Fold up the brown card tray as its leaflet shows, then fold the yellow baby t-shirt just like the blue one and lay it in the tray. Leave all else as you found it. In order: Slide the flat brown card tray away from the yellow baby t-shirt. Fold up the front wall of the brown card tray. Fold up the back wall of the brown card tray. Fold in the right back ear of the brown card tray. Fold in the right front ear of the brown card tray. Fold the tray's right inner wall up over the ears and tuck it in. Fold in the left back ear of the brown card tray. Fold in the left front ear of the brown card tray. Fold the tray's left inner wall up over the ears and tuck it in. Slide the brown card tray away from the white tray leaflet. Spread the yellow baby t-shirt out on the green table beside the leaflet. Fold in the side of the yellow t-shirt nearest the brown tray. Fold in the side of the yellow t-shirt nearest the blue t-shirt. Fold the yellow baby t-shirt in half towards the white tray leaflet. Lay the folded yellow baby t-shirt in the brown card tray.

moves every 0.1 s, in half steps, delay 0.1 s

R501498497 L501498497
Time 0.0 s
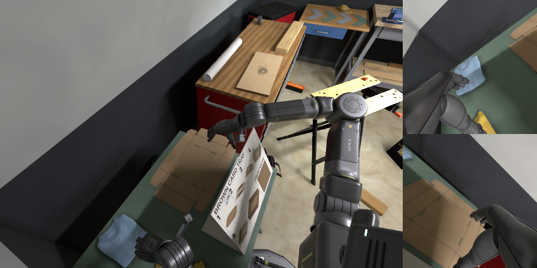C549 R519666382500600500408500538096t515488623i521606624m504606625r487607622l472604602e620613376 L458692285500600500592500462096t515512623i521394624m504394625r487393622l472396602e500701226

R502492496 L501494497
R502482496e503490501 L501482497e505486504
R502468496501500502500e504476499 L503468498501500502500e512472504
R503458498e503460498 L503458498e517460503
R503450498e502452496 L503452498e515454504
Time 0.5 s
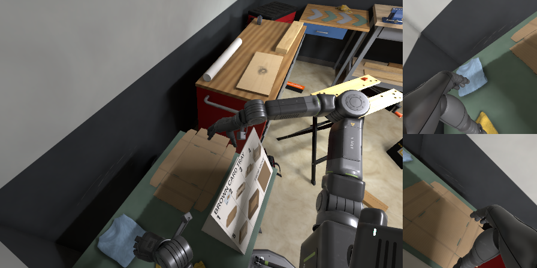C549 R519661382500600500408499538096t515488623i521606624m504606625r487607622l472604602e621608375 L459686285499600500592501462096t515512623i521394624m504394625r487393622l472396602e501696227

R501442497e501448494 L501444497e510446508
R501450497e499452496 L501450497e509450503
R501456497e501454497 L501456497e510454500
R501458497e501454497 L501458497e512456499
R501456497e501454497 L501458497e510456500
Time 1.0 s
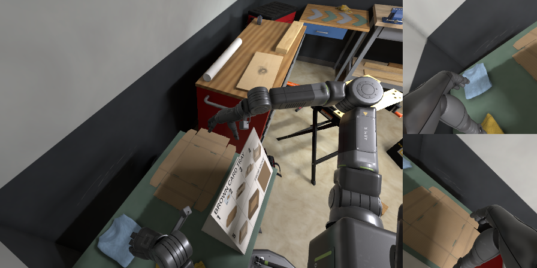C549 R519648382500600500408500538096t515488623i521606624m504606625r487607622l472604602e620594374 L459674285499600500592500462096t515512623i521394624m504394625r487393622l472396602e504682228

R501456497e501454497 L501456497e508454502
R501460497e499456498 L501460497e510456500
R499458498e499456498 L501460497e510456500
R499458498e499456498 L501460497e508456502
R501458497e499456498 L499458498e507456503
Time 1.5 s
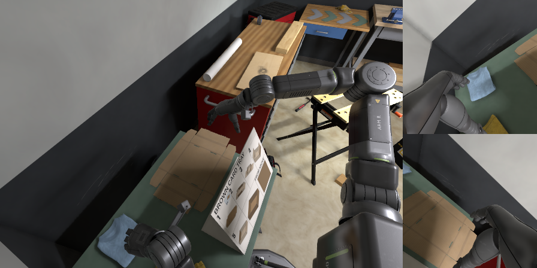C549 R519637382500600500408500538096t515488623i521606624m504606625r487607622l472604602e620582373 L459663285500600500592500462096t515512623i521394624m504394625r487393622l472396602e506671228

R501456497e500458500 L499458498e508456504
R501454497e500456500 L501456497e508456504
R501456497e500456500 L501458497e507456503
R501458497e498458501 L501458497e505456504
R501460497e498460501 L501460497e508460504
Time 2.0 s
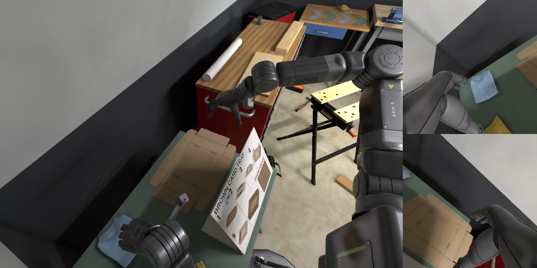C549 R519626382500600500408500538096t515488623i521606624m504606625r487607622l472604602e620570373 L458652285500600500592500462096t515512623i521394624m504394625r487393622l472396602e508659228

R501466497e499462503 L502468499e509464503
R501478497e499474503 L503478498e509476503
Re499490503 Le506490505
R502496496
R502494496500500500500 L501496497
